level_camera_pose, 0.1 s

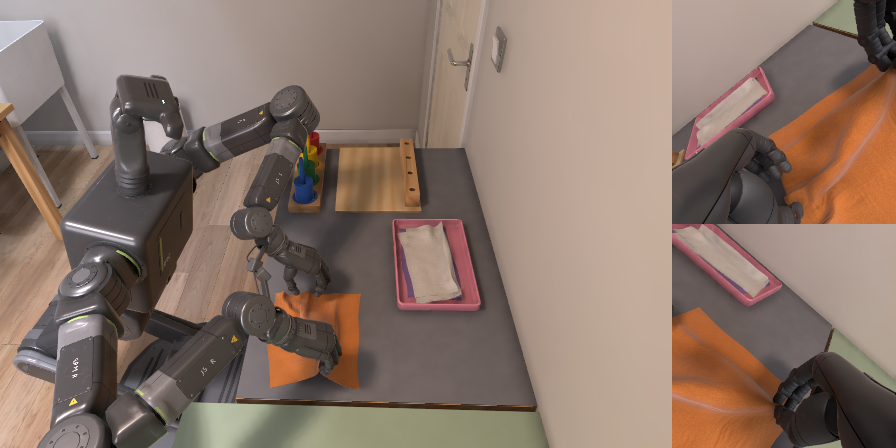R -66 829 527, 2 100 6, 100 -2 10, 0, tips 15 46 121, 21 59 125, 4 57 124, -13 54 122, -27 56 109. L -99 851 716, 0 100 -3, -100 0 3, 36, tips 15 -21 124, 21 -72 126, 4 -72 126, -12 -72 122, -28 -74 109. Base. Camera 891, -2 67 74, 100 4 0
R483707382502600506600498510000t500500500i500500500m500500500r500500500l500500500 L475713429500600497400500503036t500500500i500500500m500500500r500500500l500500500 B500500500

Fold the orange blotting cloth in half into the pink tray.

Rt504521489i498484494m500495497 L476713429500600497400500503036i500501500r500499500l500501500
